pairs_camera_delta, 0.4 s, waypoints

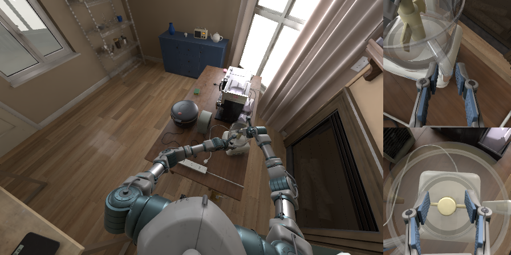R 386 24 999, -13 -2 99, 98 -17 12, 55. L 316 138 972, 72 15 68, 36 75 -55, 27. Base. Head 17 54. Camera 1823, 0 -59 -81

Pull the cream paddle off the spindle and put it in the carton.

R: position x=+0 y=+0 z=+0 grip=-51 | L: position x=+0 y=+0 z=+0 grip=-27 | base forward=+0 left=+0 turn_left=+0.0 | head pan=-0.1 tilt=+0.0
